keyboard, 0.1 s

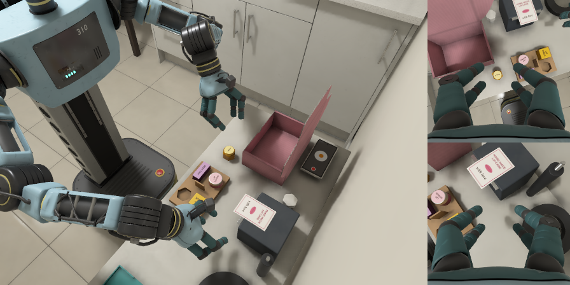R -18 654 239, 54 82 19, 34 -1 -94, 52, tips 19 -34 131, 19 34 131, -19 34 131, -19 -34 131. L 26 582 519, 32 85 -42, -80 0 -60, 46, tips 19 31 131, 19 -31 131, -19 -31 131, -19 31 131. Base. Camera 755, -2 80 60, 100 2 0

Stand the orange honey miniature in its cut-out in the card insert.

L> d3 f16 s2 k1 q3 l1
